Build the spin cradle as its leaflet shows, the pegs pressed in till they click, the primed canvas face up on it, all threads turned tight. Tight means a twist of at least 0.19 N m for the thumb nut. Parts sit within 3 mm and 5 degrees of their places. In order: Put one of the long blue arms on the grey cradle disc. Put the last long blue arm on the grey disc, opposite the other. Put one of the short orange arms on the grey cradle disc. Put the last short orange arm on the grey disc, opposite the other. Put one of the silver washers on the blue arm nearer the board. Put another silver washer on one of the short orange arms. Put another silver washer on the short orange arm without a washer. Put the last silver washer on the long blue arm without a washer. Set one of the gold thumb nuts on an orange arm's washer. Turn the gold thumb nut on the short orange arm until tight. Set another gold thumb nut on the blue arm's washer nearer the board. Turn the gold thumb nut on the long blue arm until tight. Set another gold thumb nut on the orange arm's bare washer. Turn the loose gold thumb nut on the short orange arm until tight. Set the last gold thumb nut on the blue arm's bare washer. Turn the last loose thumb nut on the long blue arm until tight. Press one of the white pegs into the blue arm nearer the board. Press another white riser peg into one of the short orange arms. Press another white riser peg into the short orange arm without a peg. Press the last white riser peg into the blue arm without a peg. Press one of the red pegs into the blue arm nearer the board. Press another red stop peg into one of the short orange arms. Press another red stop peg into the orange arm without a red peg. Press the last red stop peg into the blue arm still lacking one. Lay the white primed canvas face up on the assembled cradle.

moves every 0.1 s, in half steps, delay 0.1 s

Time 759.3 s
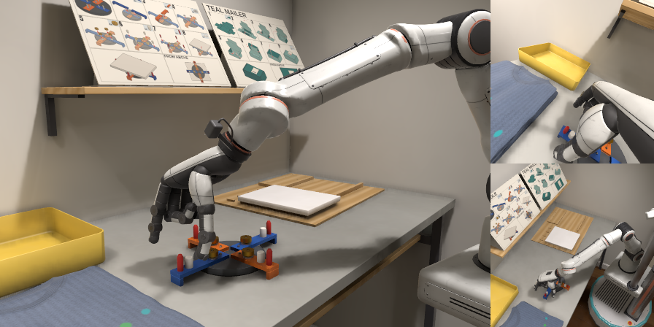C510 R470567428485597479418500557089t523494678i521645677m509562605r486557594l470556585e606475448

hold
hold
R502486504t500504501i500499500
R506476508500498500500t500507502i500497501
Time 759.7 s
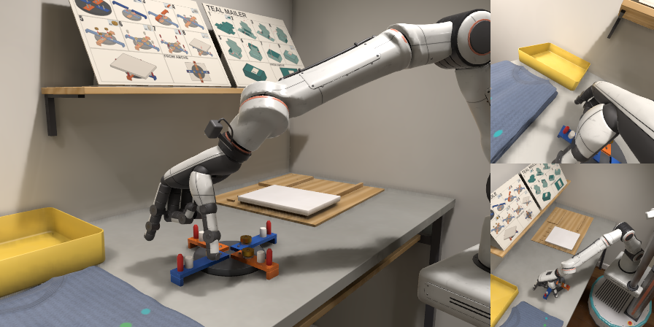C510 R470567428486597479418500557100t521485675i521649676m509562605r486557594l470556585e606475448

R515472526501492497500i500495501
R528474549501486497500t500506502i500491503
R538476570503480496500t500519503i500478504m500500497r500501497l500500497
R548480586504476494500t500503499i500494500m499500500r500501500l500499500
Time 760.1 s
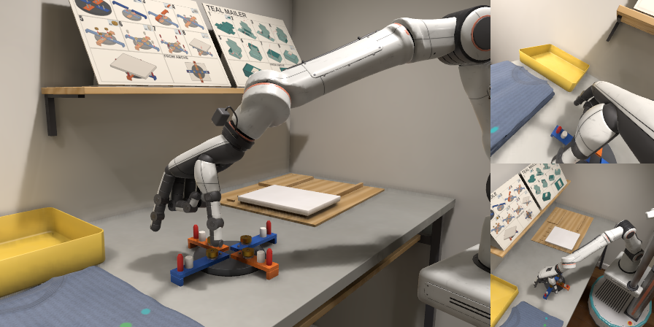C510 R473562433488597479415501552090t521492677i521643678m509562605r486557594l470556585e610472451

R551480593503474492500t500503498i500503498r500500501
R551480593504474494500t500495498i500507497
R551480593505474493500t500502500i500496499m500500501
R554480594505474493500t500504500i500494500l500501500
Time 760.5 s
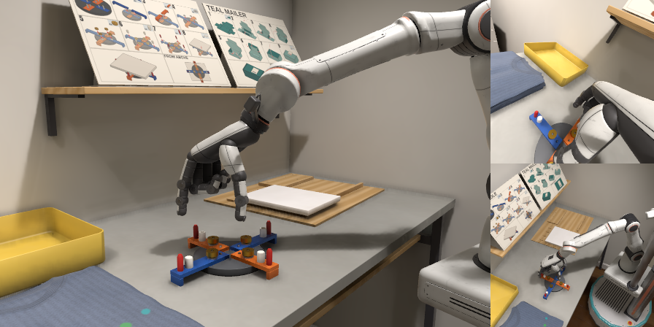C510 R485557456496598481406503533079t521499677i521635678m508562605r486557594l470555585e621467460

R552480595505474493500t500507500i500492500
R554482594506472495500t500510500
R554484594506472495500t500505500
R554486594506474495500t500510500i501490500m500500497r500500497l501500498
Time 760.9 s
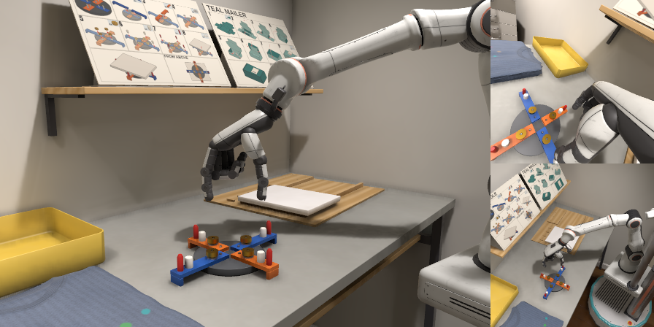C510 R496554474503599485401505516067t522506677i521626678m508562606r486557594l469556585e626465463

R554488594508474494500t500499500i500500499m501500500r499500500l501500500
R554490594508472494500t500503500i500497500m500500501r500500501
R554494594508472494500t500507500i500496500
R555498596508472494500t500509499i500492500
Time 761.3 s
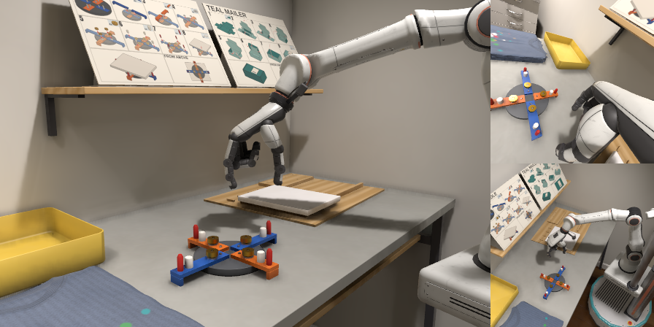C510 R508551495508599491400508496060t521511677i522623678m509562605r486557594l470556584e629465468

R555500596509472496500t500509500i500489500
R554502594507474497500t500508499i500490499m500500498r500500498l500500499
R557506595507474497500t501522497i502477497m500499495r500500496l500500496
R557508595509472496500t500501500i500498500m500500501r499500500l500500501
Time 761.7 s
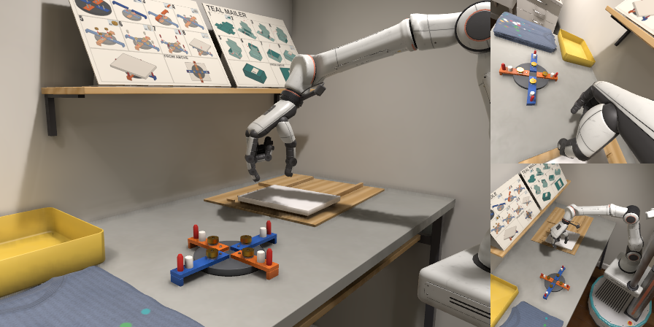C510 R521552519511599500404510474039t522525676i522608678m509562604r486557593l470556584e628466476

R557508595509472496500t499500501i499499501m500500502r500500502l500500502
R556512593509474496500t499499501i498500501
R557516595510474497500i499496500
R558518594510472497500t500502500i500499500
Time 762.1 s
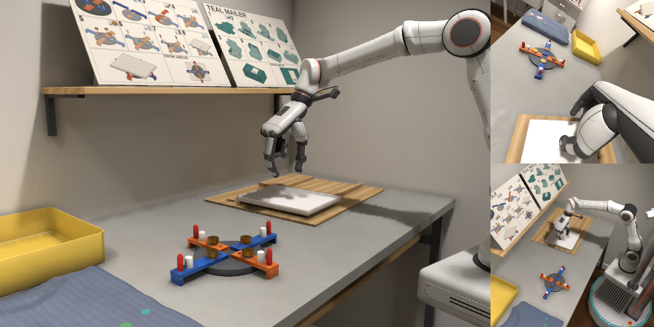C510 R532553537511599507410513458032t521529677i521603678m509562605r486557594l469556585e627468482

R557518592508474498500t501512498i502488498m500500498r500500498l501500498
R556518593508474498500t500501500i500498500m500500501r499500500l501500500
R556518593508474498500t500508499i500492499m500500499r500500499l500500499
R556518593508474498500t500496501i499504501m500500502r500500501l500500501
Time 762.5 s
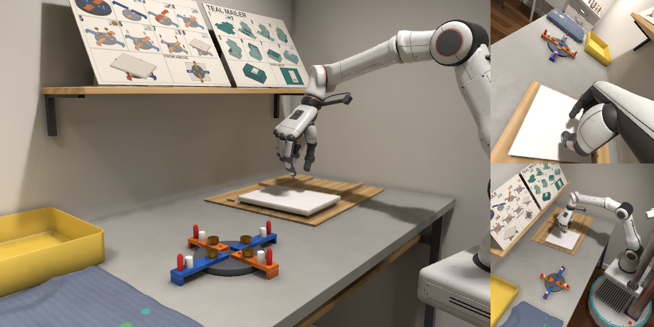C510 R546558561507598516422516439021t522537676i522596677m509561604r486557593l470556584e625474495

R557518590509474500500t500497501
R553520583509476500500
R541530567506480499500
R529540546504486498500
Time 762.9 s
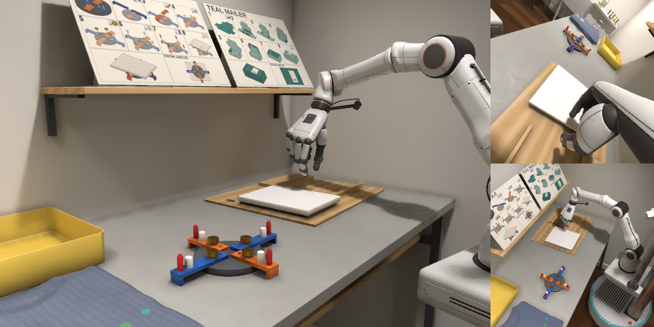C510 R557562581502597523435519427025t521534677i522598678m509561606r486557594l470556585e624481506

R515540522504494498500
R505530506
hold
R501502497
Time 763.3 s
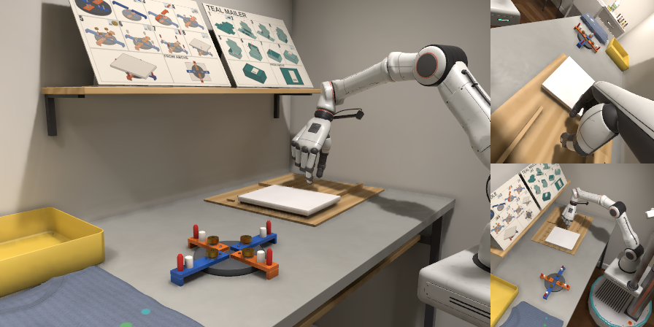C510 R560570585502597524438520424025t521534677i522599678m509561606r486557594l470556585e624483509

hold
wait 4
R501498497
hold
hold
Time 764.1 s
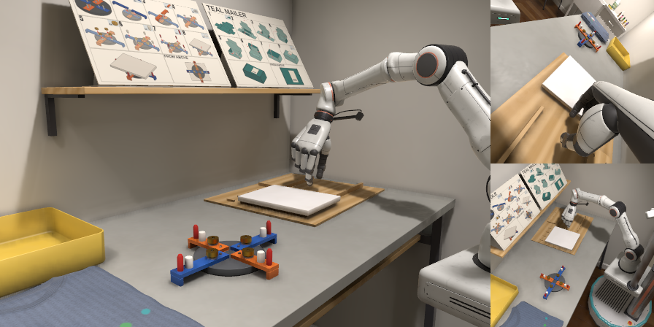C510 R560570585502597524438521424025t521534677i522599678m509561606r486557594l470556585e624482509

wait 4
R502500499
R502506499
R500510500
R501510502
R501508502
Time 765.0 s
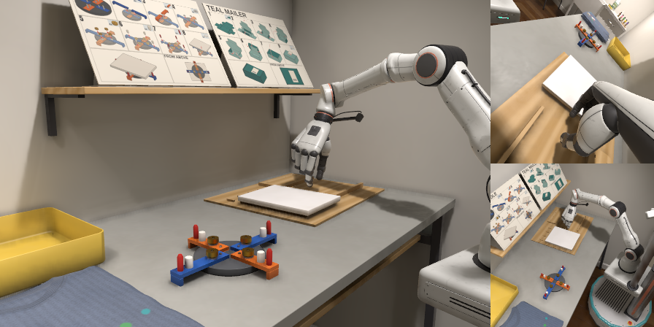C510 R559572585502597524438520424025t521534677i522599678m509561606r486557594l470556585e624483509

R503510501
R502510499
R502510499
R500510500
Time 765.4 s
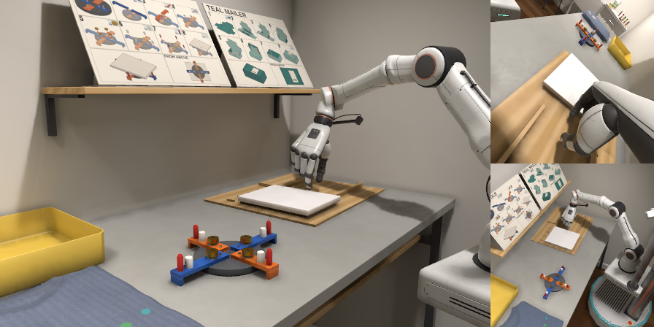C510 R560574586502597524438521424025t521534677i522599678m509561606r486557594l470556585e623483510

R500510500
R502508499
R502506499
R503506501
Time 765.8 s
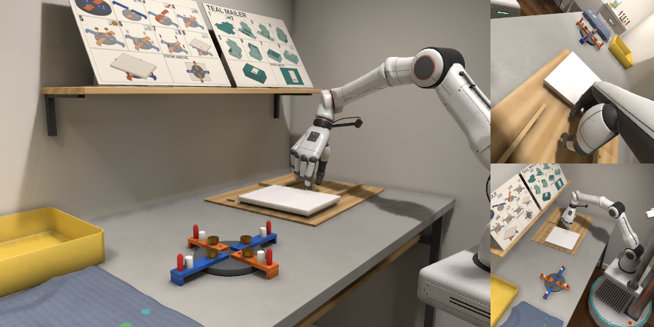C510 R559576586502597524438520424025t521534677i522599678m509561606r486557594l470556585e623484510

R502508499
R502508499
R502506499
R502506499
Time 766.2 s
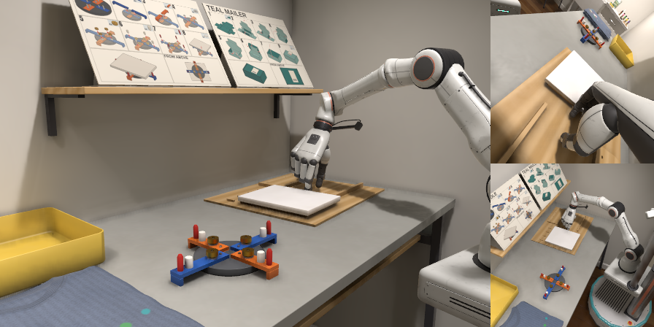C510 R559578586502597524438520424025t521534677i522598678m509561606r486557594l470556585e623484511

R502498499
Ri499501500
Ri499501500
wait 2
Ri500501500
hold
R499492498
R498484496
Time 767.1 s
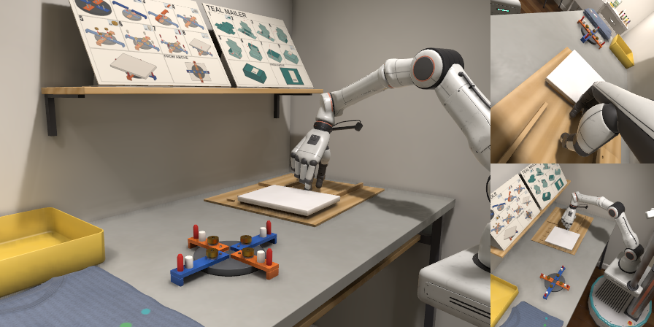C510 R559578586502597524438520424025t521534677i522599678m509562606r486557594l470556585e623484511

R496480491
R492482488
R490490483
R487496482
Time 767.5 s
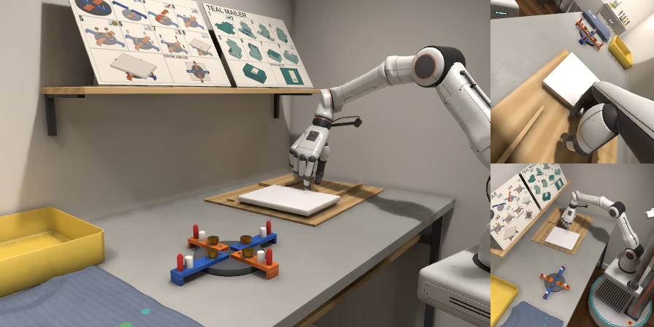C510 R558575584502597525438521424025t521534677i522599678m509562606r486557594l470556585e623483509

R486498480
R485500478
R487500477
R486498480
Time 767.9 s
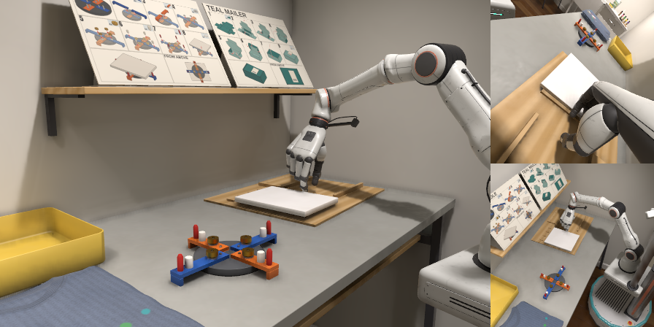C510 R554575579502597525438521424025t521534677i522599678m509562606r486557594l470556585e622482507

R486498480
R488502479
R488504479
R486504480
